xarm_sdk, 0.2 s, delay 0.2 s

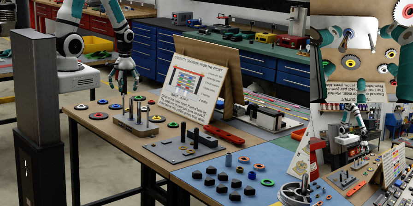R 386 50 190, 0 -1 -100, 80 60 -1, 104, tips 0 -61 147, 57 -19 147, 35 48 147, -35 49 147, -57 -19 147. Base. Camera -803 -1834 817, 56 77 -31, 81 -59 2
arm.set_servo_cartesian([386.1, 49.7, 190.5, -179.7, 0.1, 127.2])
arm.set_gripper_position(562)
arm.move_thumb(0.0, -60.6, 147.0)
arm.move_index(57.0, -18.9, 147.0)
arm.move_middle(35.4, 48.3, 147.1)
arm.move_ring(-35.3, 48.8, 146.9)
arm.move_little(-56.8, -18.8, 147.0)
base.move(0.0, 0.0, 0.0)

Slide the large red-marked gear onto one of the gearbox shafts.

arm.set_servo_cartesian([367.1, 121.1, 171.7, -179.7, -0.2, 125.3])
arm.set_gripper_position(600)
arm.move_thumb(0.0, -63.9, 147.0)
arm.move_index(61.0, -19.7, 146.9)
arm.move_middle(37.3, 51.5, 147.0)
arm.move_ring(-37.3, 52.0, 146.8)
arm.move_little(-61.2, -19.6, 146.9)
